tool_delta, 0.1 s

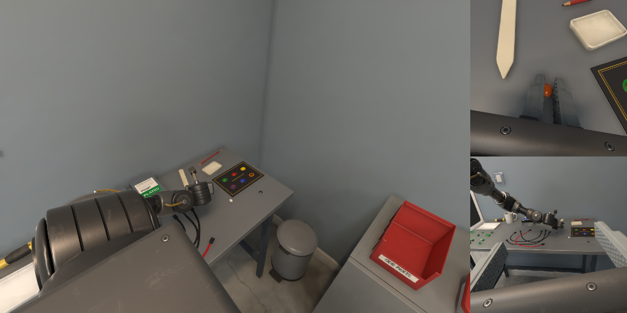R 407 296 96, -77 7 63, 62 -15 77, 110. L -159 693 670, -16 62 77, 98 0 21, 12. Camera 709, 0 61 79, 100 0 0

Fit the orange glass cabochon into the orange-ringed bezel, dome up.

R500501501 L498501501500499500499
